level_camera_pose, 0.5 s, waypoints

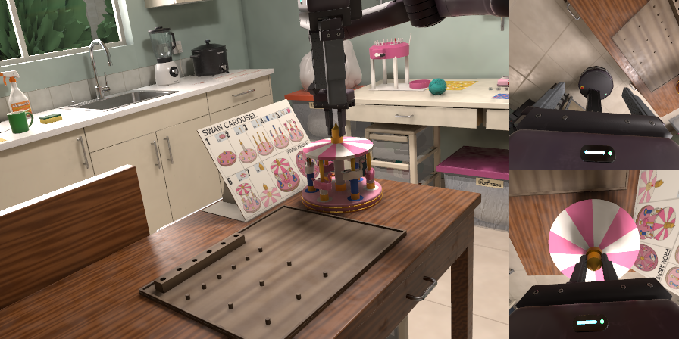R 192 377 1415, 0 100 1, -77 0 63, 27. L 81 109 634, 0 100 0, -1 0 100, 110. Base. Camera 586, -4 31 95, 99 13 0
R548594604500600501423500563027 L520527409500600500499500600110 B500500500

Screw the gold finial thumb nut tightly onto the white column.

R548595604501600501520499598018
